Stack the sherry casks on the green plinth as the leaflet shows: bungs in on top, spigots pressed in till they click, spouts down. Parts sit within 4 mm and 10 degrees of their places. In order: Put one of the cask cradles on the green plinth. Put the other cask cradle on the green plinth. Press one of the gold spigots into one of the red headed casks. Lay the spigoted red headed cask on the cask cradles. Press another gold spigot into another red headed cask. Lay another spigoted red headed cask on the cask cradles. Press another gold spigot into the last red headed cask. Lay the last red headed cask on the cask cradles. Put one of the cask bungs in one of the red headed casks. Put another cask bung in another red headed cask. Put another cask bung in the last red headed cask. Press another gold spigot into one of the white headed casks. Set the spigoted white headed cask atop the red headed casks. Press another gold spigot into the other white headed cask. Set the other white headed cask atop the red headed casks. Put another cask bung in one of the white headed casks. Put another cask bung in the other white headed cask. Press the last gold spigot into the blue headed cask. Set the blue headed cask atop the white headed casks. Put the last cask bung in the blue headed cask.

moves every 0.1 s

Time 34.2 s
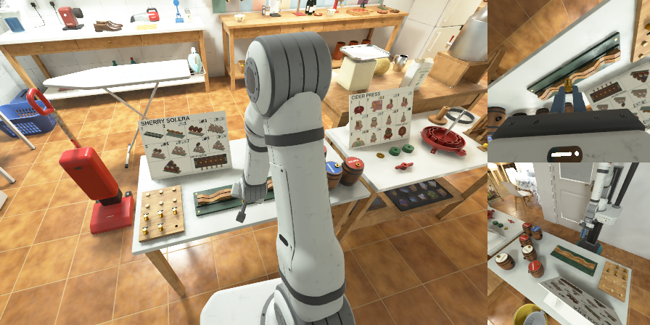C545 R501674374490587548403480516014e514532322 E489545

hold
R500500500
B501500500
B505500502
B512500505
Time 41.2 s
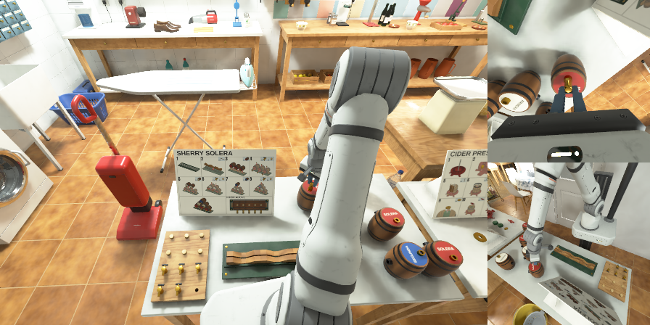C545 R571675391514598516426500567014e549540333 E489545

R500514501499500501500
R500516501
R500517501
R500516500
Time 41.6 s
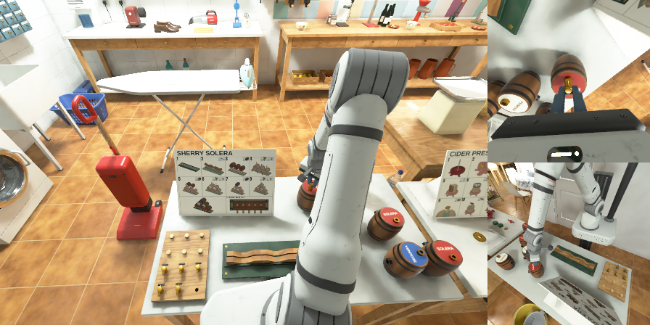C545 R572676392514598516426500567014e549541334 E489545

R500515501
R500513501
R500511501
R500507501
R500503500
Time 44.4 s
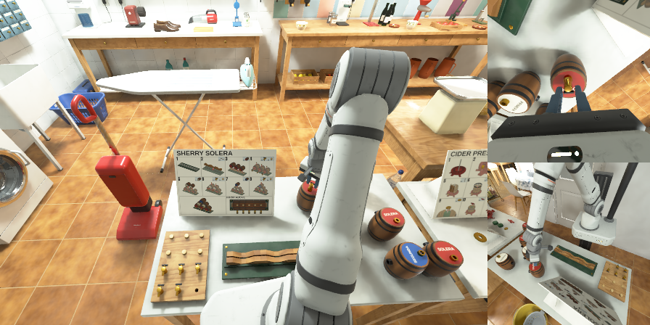C545 R571676391513598515426500567024e549540333 E489545

R502498501497500502540
R506499503493501505540
R509500506488501508540
R510503510483500513540
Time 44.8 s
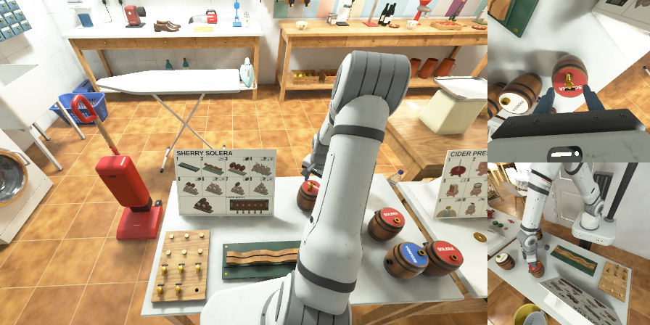C545 R574676392507600506426502568060e552543335 E489545

R509503513480500518540
R509503514479500521539
R510502514479500521500
R511502513479500520500
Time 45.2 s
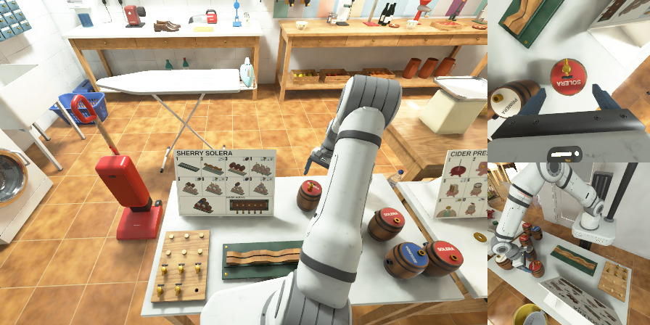C545 R577677398480595478426500567096e562559346 E489545

R510501512480500518500
R509501510483500515500
R508500507486500512500
R505499504491500508500
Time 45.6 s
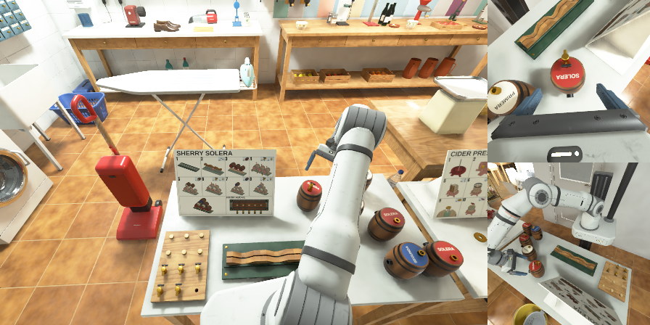C545 R581677402461581456425500566108e570581355 E489545

R503499501495500505500
R501499500
R500500500499500500500
hold
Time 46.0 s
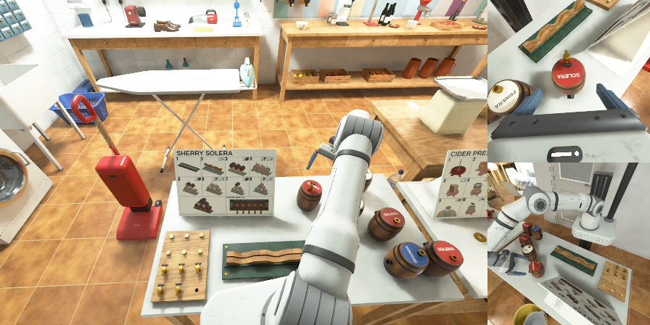C545 R582677402457577452425499566108e572587357 E489545

hold
hold
R499502499
R498506497
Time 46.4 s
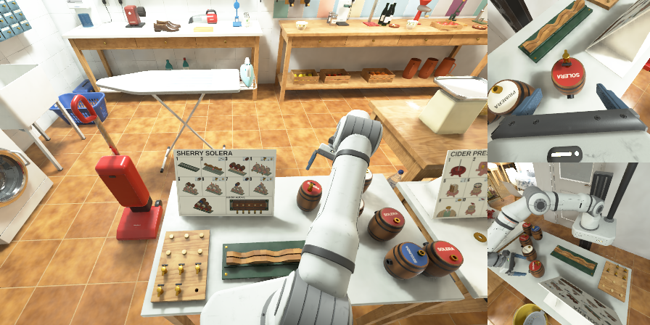C545 R581678402457577452425500566108e571587357 E489545

R495513495
R493518492500499501500
R490522490
R489524487
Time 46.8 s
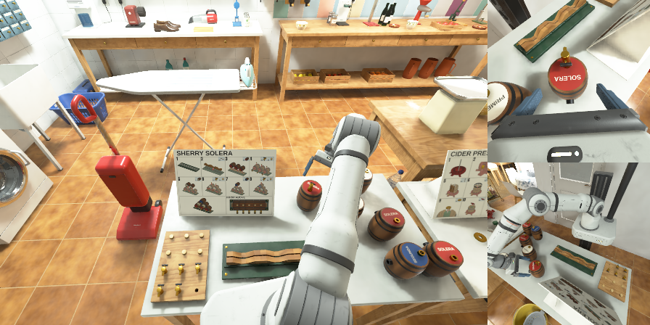C545 R579684399457576452425499566108e571588357 E489545

R488524486
R488522486
R490518488
R492514490
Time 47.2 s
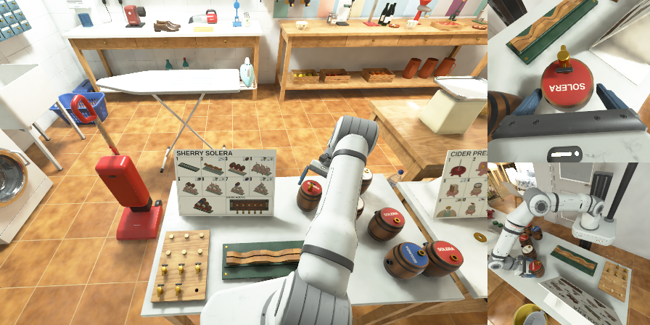C545 R574694394457576452425499566108e570588358 E489545

R494510494
R496506496
hold
hold
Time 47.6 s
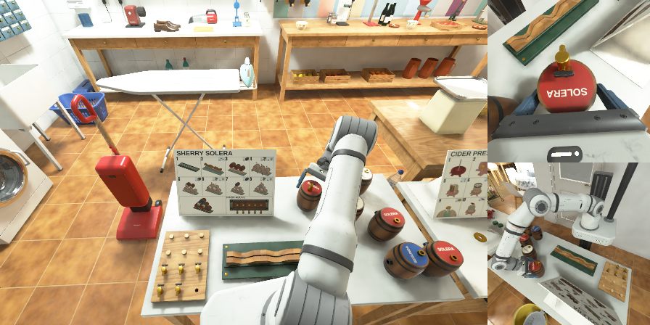C545 R572696392457576452425499566108e570588358 E489545

R500500500
R500500500500500500460
R500500500500500500460
R500500500500500500460
R500500500500500500460
R500500500500500500460
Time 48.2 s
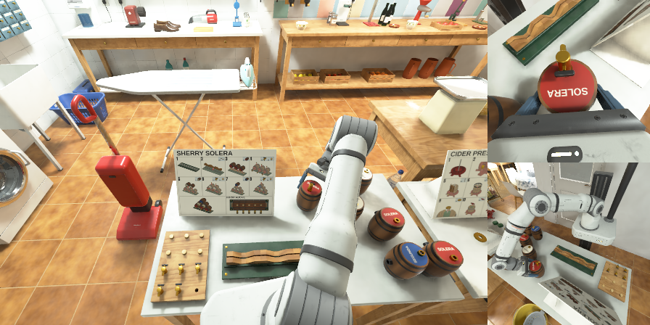C545 R572696392457576452425499566098e570588358 E489545

R500500500500500500490
R500500500500500500490
R500500500500500500490
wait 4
E492503
E468511
E435523
E401535
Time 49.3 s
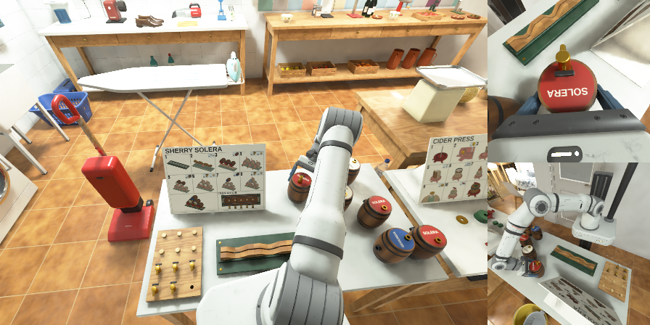C547 R556696399462576448419499558098e557587364 E484547

E378544
E372546
E384541
E414530
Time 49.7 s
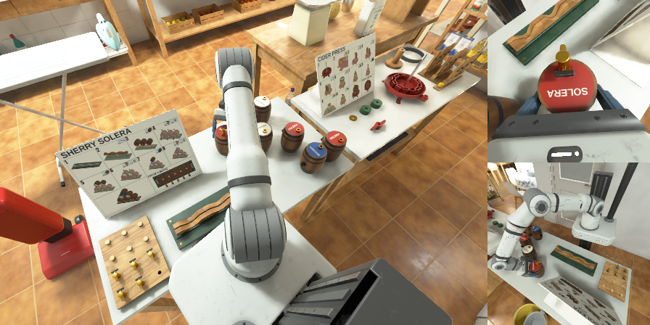C557 R469692407491576436401499512098e486584377 E455558

hold
hold
hold
hold
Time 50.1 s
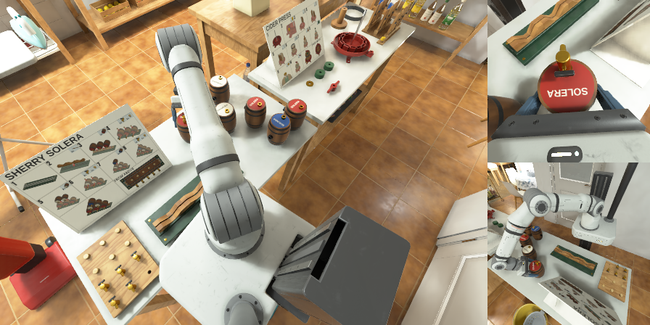C561 R439691400503576436400499495098e461583374 E445561

hold
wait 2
R500497500
R500494499
R499486498501500500500
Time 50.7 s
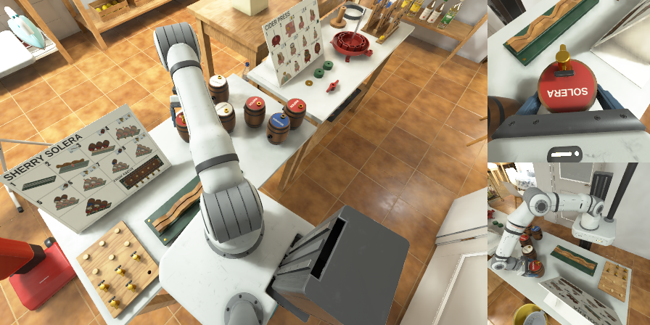C561 R439690400503577436400499495098e461582373 E445561

R499479495503501501500
R497470490506502503500
R496466484509503505500
R494464477513503507500
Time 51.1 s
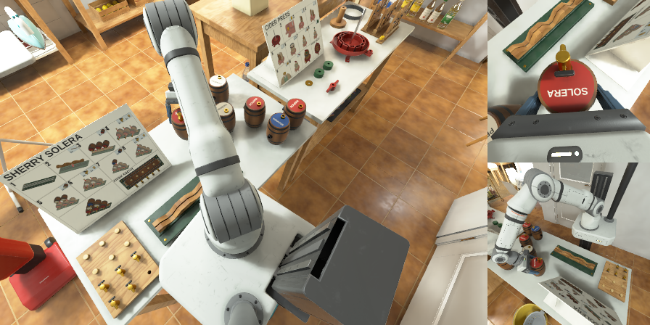C561 R438679395497583444400495498098e462567367 E445561

R493465471517504509500
R492464466519505510500
R491461464520506510500
R491459463520507510500
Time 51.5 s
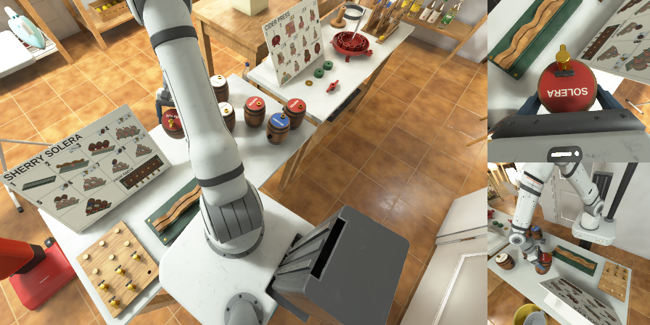C561 R434665382481594470402481502098e467540348 E445561

R491459463521506510500
R494463467519505509500
R497470472515505507500
R499480482510504505500
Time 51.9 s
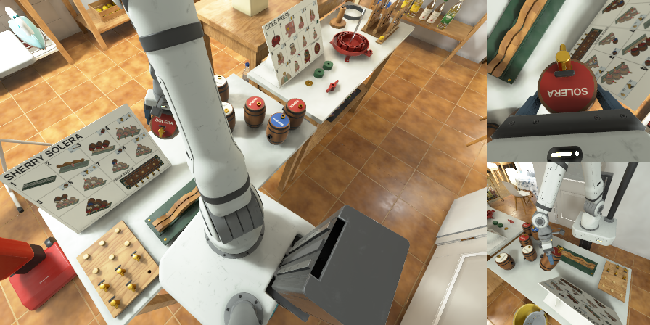C561 R431651369469595496405470504098e474522323 E445561

R500488489506502503500
R500494496
R500497499
hold
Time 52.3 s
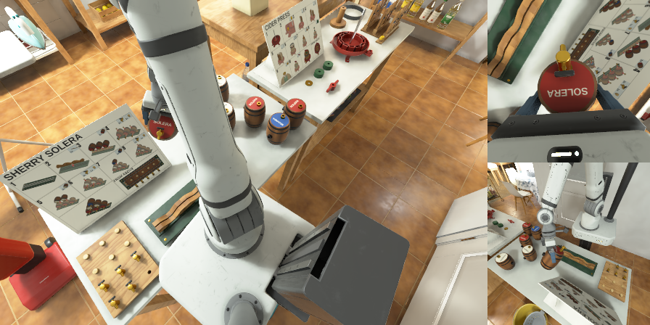C561 R432649367468595500405468504098e476519317 E445561

hold
B500500503
B500500511
B500500525
R500498499 B500500541
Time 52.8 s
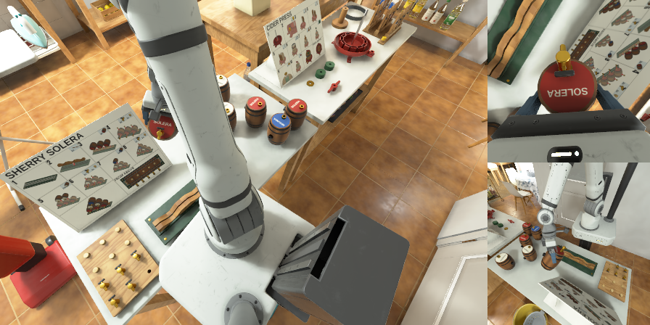C561 R432649367468595500405468504098e476519317 E445561

B500500558
R499499499 B500501572
B500501586
R499499499 B501502596
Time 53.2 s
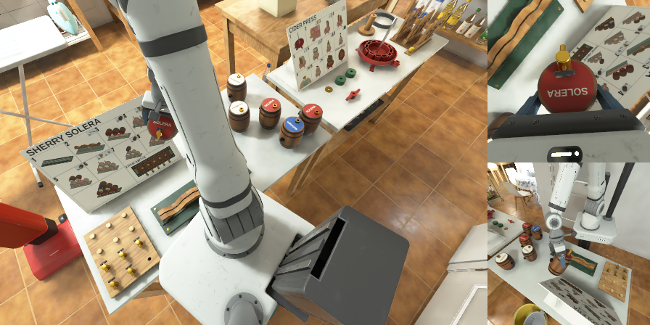C561 R431649367468595500405468504098e476519317 E445561

B501503606
R499498499501499500500 B501504612
B500504616
B500507613
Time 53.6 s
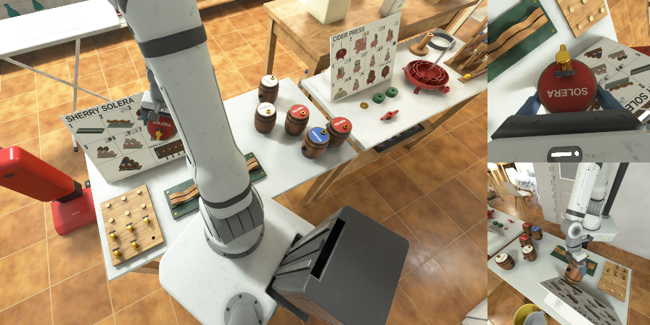C561 R431649367468595500405468503098e476519317 E445561

B501509606
B500509602
B500511596
B502514579
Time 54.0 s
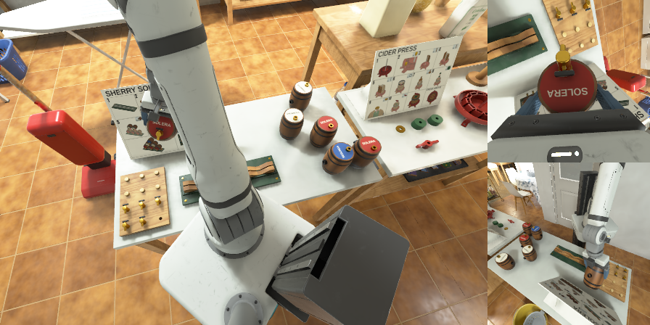C561 R431649367468595500405468503098e475519317 E445561

B502514565
R501499500 B502514550
R503499501500501501500 B501515531
R501499501 B499515518
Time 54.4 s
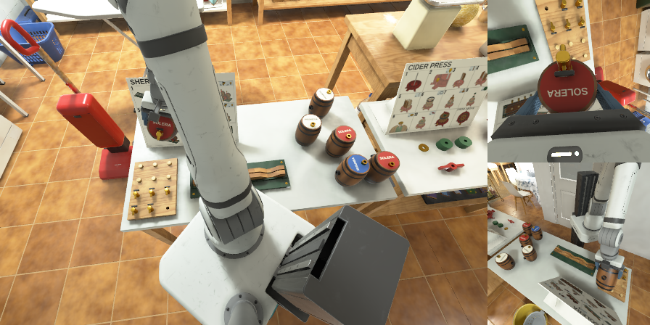C561 R431649367468595500405468503098e476519317 E445561

B492515513
R503498501 B484515516
R503497498 B475515525
B468513535
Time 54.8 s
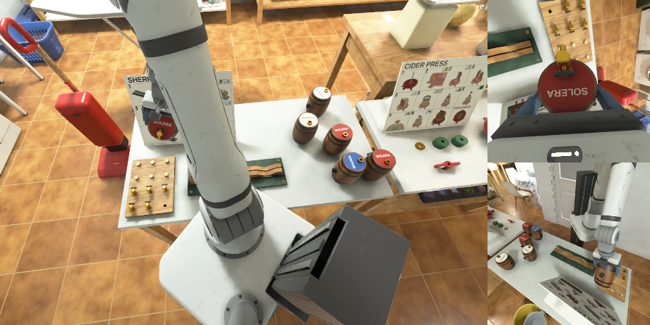C561 R432649367468595500405468504098e478519316 E445561

B461512545
B455511556
R501498499 B449509563
B445508568
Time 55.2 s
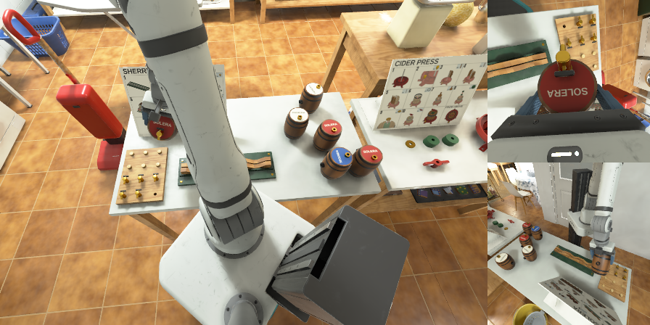C561 R431649367468595500405468504098e478519315 E445561

B441507572
B439506574
B439504576
B440503577
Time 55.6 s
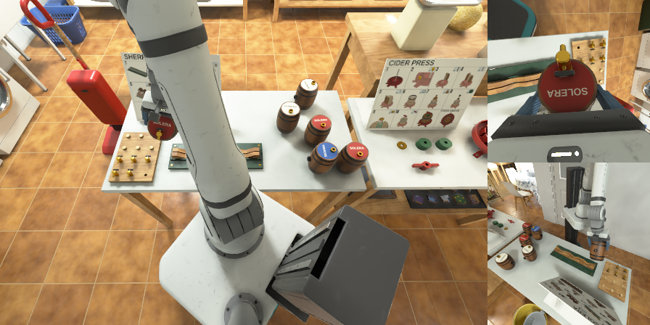C561 R431649367468595501405468504098e478519315 E445561

R499499500 B440502577
B443500575
B447500572
B452499567
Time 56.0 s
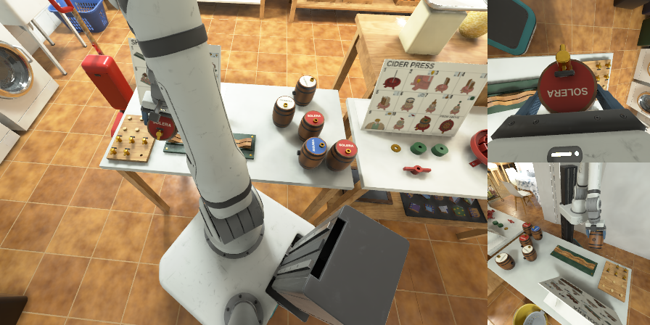C561 R431649367467595501406467503098e476519317 E445561

B458498559
B466498553
R500499501 B474498544
B482498535
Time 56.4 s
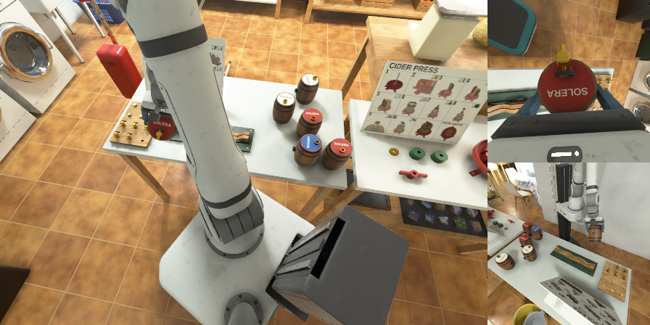C561 R431649367468595501405468503098e476519317 E445561

B490498526
hold
R500499501
hold
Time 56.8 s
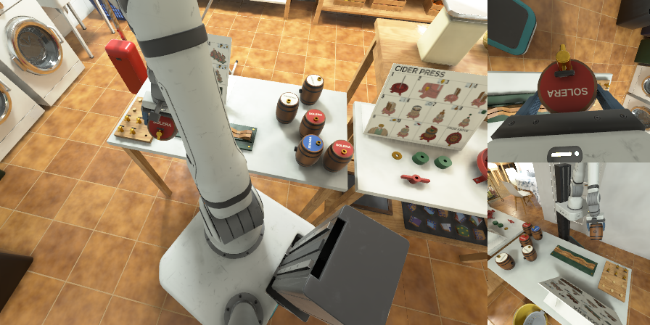C561 R432649367468595501405468503098e477519317 E445561

hold
hold
hold
hold
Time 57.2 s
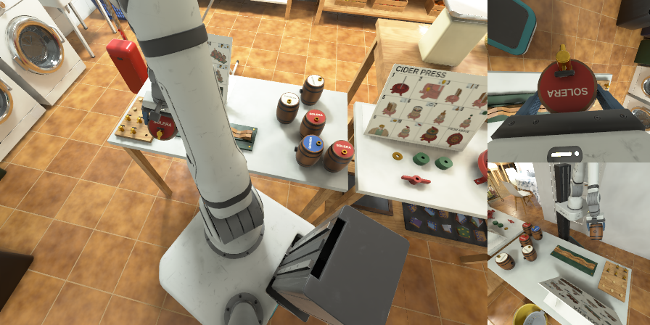C561 R432649368468595501405468503098e477519317 E445561

hold
hold
R499502505502502500500 B500500500
R498508512505504500500
R498518523511507498500
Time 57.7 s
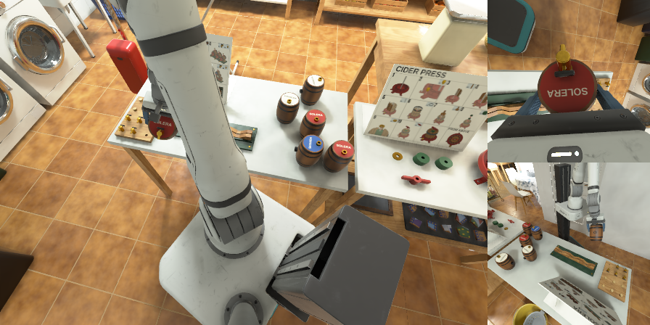C561 R431651370468595504405468505098e475520319 E445561

R499527534516511496500
R501534542520513492500
R503538546523514488500
R502537543524512484500
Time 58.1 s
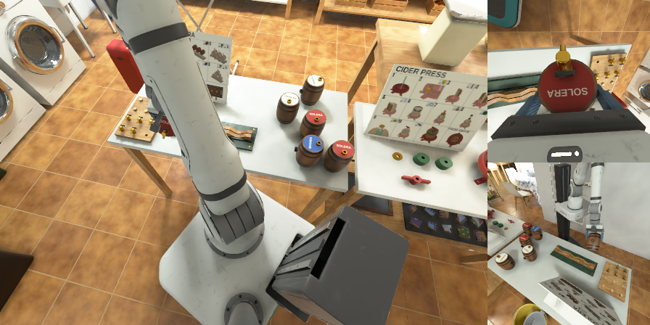C561 R431664385481592533404476514098e465527329 E445561

R501533537523510482500
R498525529520508482500
R496517521516506484500
R495509512511504489500
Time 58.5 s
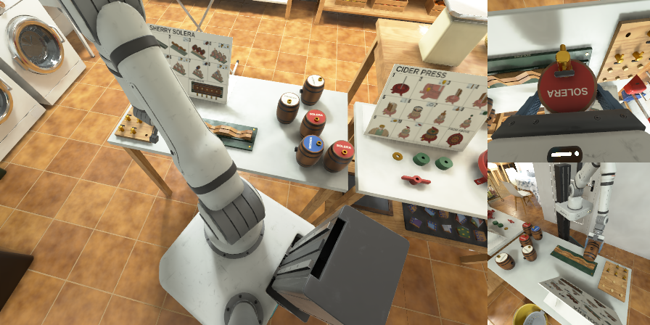C561 R431676398508581558402495521098e448541338 E445561

R496504505507502493500
hold
R500499500
R500498500501500500500
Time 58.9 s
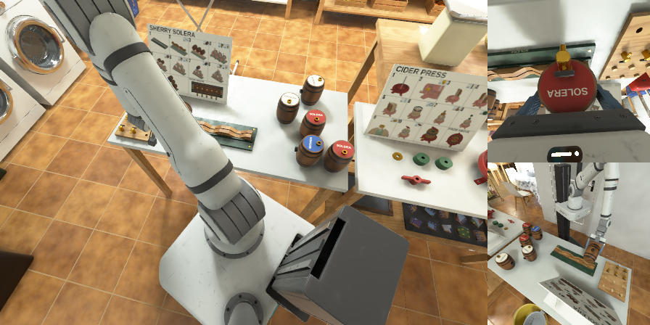C561 R430678399514577562403500523098e444545338 E445561

hold
R500499499
hold
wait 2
R501500503502500499500
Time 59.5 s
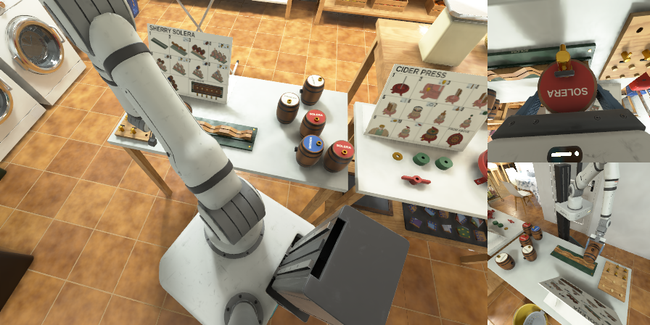C561 R430678399514577562403500523098e443545338 E445561

R502503507504500499500
R504508514506500499500
R505512519508500498500
R505516521509500498500
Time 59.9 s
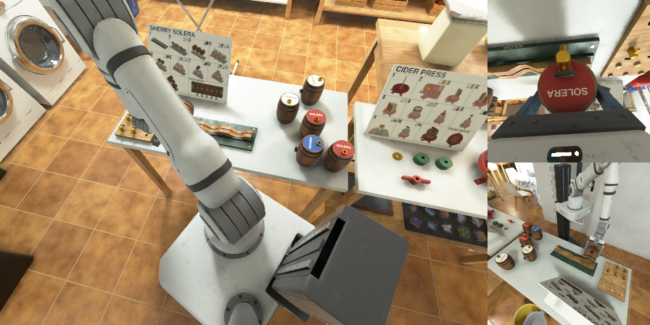C561 R432681404516572568403500523098e441550342 E445561

R505517519509499498500
R504516513506499499500
R502514506503500499500
R500511502
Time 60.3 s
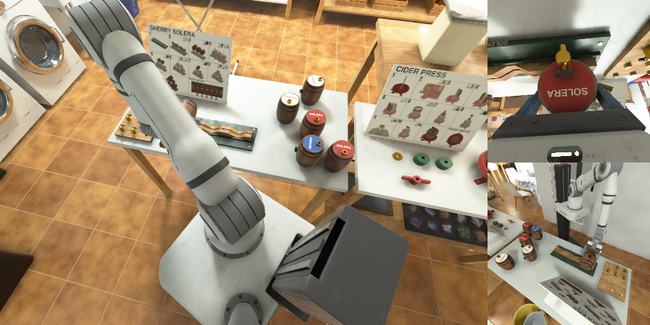C561 R433688410517565574402500522098e439559348 E445561

R500509500501500500500
R500505499
R501502499
R500500499
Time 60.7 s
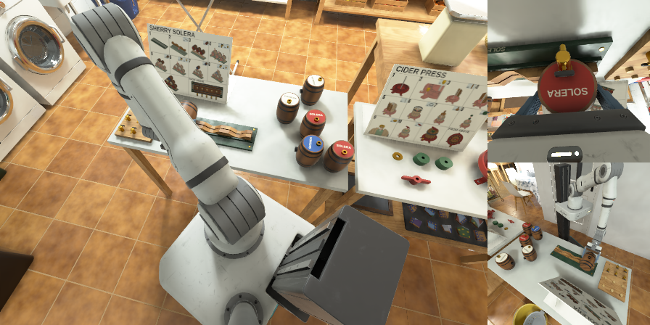C561 R433691410517565574403500522098e437562350 E445561

hold
hold
R500501500499500500510
hold
hold
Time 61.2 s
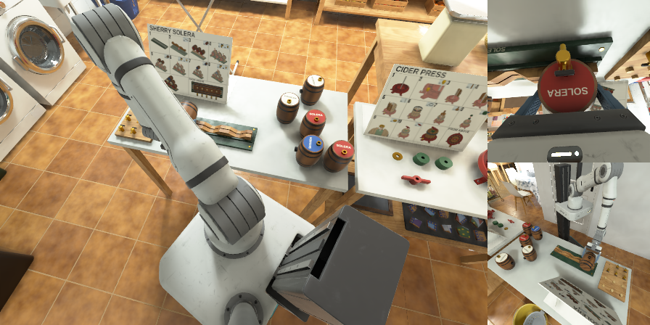C561 R433691411517565574403500522099e437562350 E445561

R500500500500500500500
hold
hold
hold
R500498498
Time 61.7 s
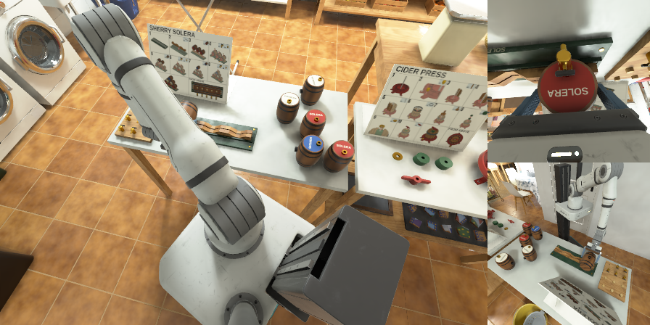C561 R433691410517565574403500522108e437562350 E445561

R499495494
R497490488
R495484482
R491478475500499502500
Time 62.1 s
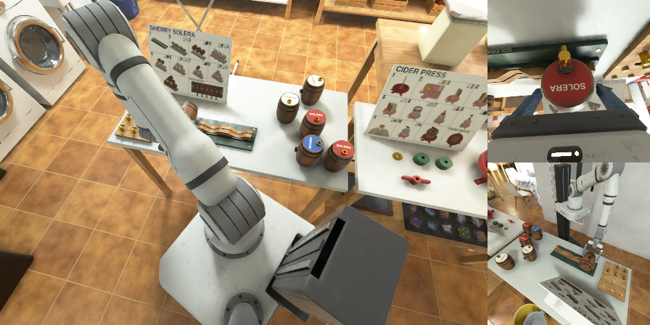C561 R432688406517565574403500522108e437559346 E445561

R485476470498498504460
R474480469496496508460
R463486472493494512460
R449495476488492516500
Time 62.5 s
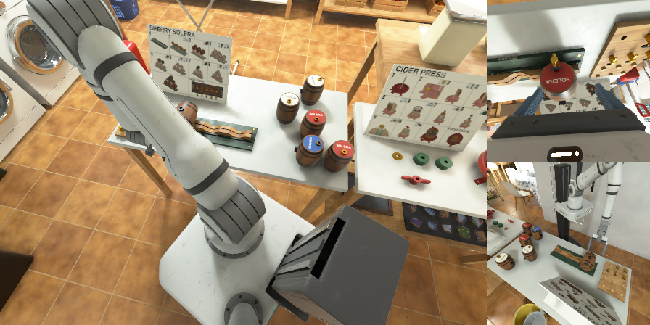C561 R422680394506570571402491517099e436548336 E445561

R439502480484490519460
R433506482481489520460
R435508483479489518460
R450506488482492512462
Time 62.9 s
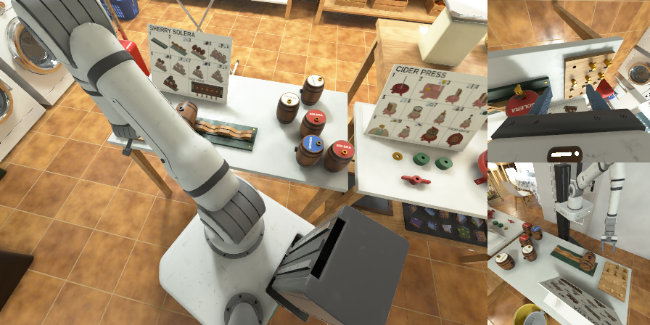C561 R396681387477583552406468509063e436546333 E445561

R467505493486495505500
R476505496489496503500
R476504497489496503500
R476504498489496502500
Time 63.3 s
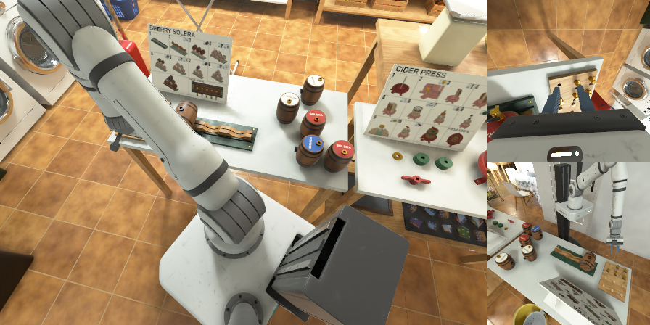C561 R384684384469589535407464509034e435549335 E445561

R475508504487497497500
R473512511485498492500
R479512526488501485500
R487510536493504481500
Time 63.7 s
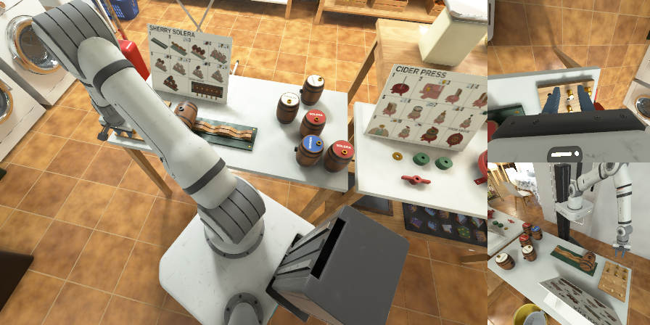C561 R374688388478596517404476513034e431558339 E445561

R498506541499506481500
R502501539503507484500
R503498530505506489500
R501498518504504493500
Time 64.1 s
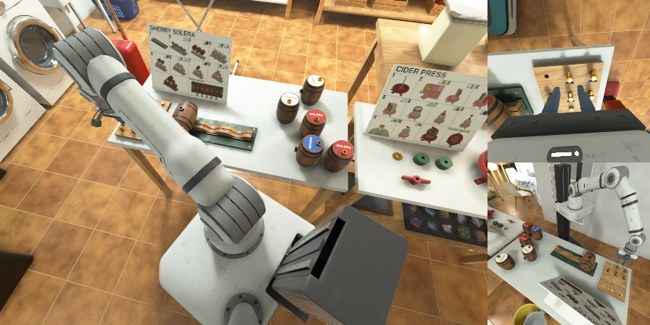C561 R374689404502598519402498521034e426571344 E445561

R501499508
R500499503501501499500
hold
hold
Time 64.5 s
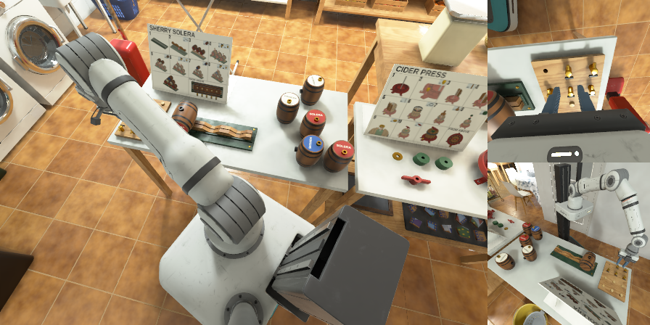C561 R374689406505598520403500523034e425573345 E445561

hold
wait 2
R500503499
R499508498
R498515496
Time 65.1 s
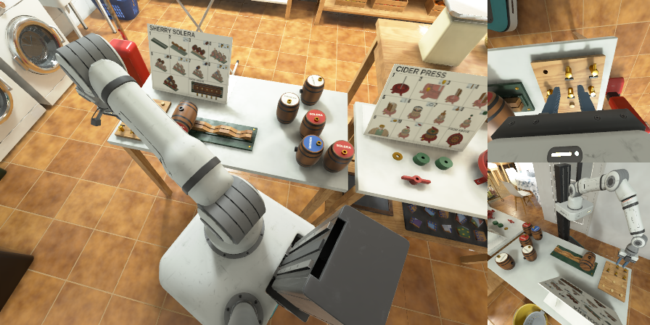C561 R374690405505598520403500523034e425573345 E445561

R498520496500499500500
R499521496
R499519497
R499513498499500501500
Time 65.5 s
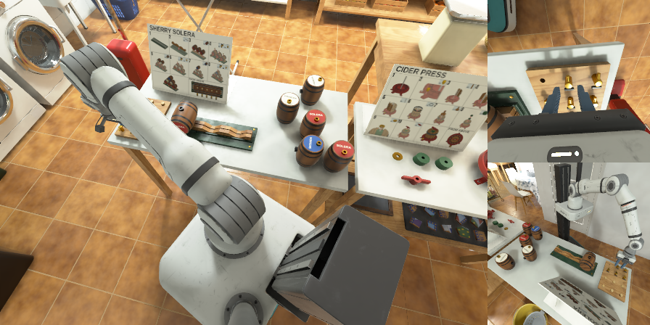C561 R373698404505598520403500522034e423579346 E445561

R500506499
R501502500
hold
R500500500500500500466
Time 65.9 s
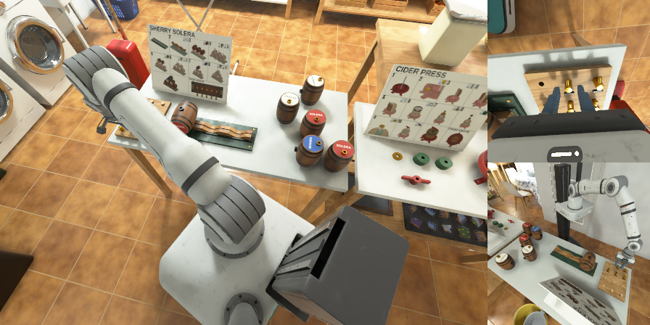C561 R373700404504598520403500522034e423580346 E445561

hold
hold
hold
hold
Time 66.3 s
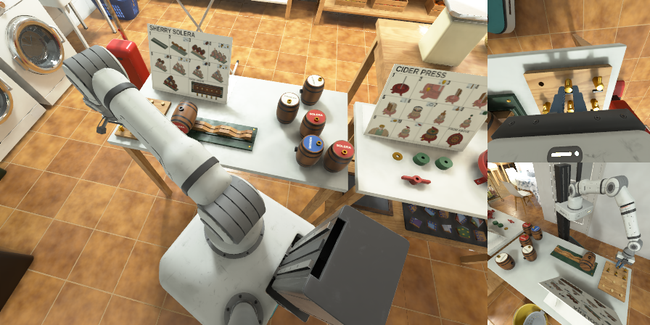C561 R373700404504598520403500522014e423580346 E445561

hold
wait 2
R500498500
R500496500
R500492500
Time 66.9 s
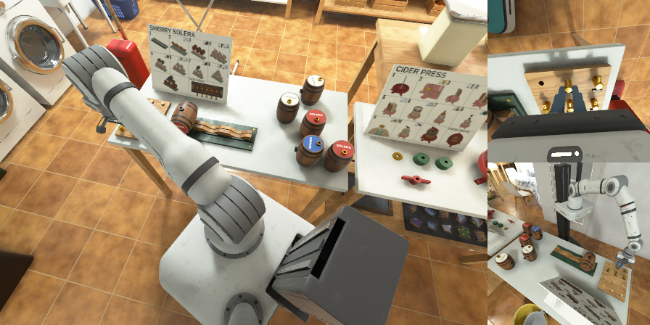C561 R373699404504598520403500522014e423579346 E445561

R501487500
R506480499
R513473497
R525469495
